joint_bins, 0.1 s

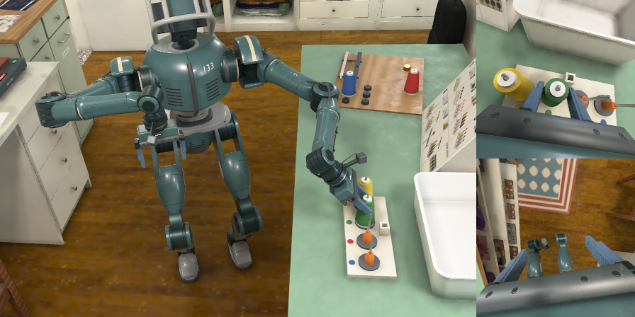R joints 111 41 -89 111 -70 98 -108, 392 -140 209, 0 0 -100, 0 -100 0, 110. L joints 85 35 -85 62 -135 94 95, 637 401 97, 22 62 -76, 94 -34 -1, 45. Torso joints 309. Base. Camera 1617 -135 1168, -76 14 -63, 23 97 -7

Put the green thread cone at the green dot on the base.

128 128 128 128 128 128 128 255 128 128 128 128 128 128 128 138 128 128 128 128
